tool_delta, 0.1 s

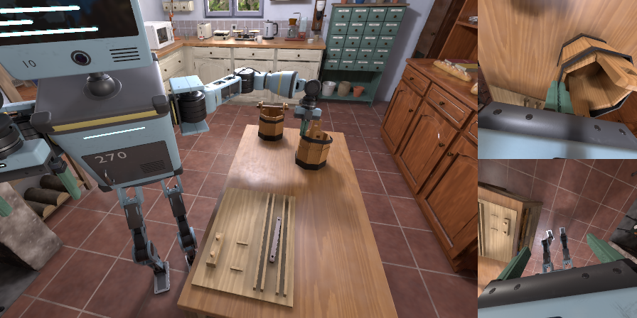R -399 326 301, 0 100 0, -94 0 -34, 110. L 289 547 908, -12 97 -23, 99 8 -15, 2. Base. Camera 1510, -1 61 80, 100 2 0

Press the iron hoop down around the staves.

R500499500 L500500501500500500498 B500500500
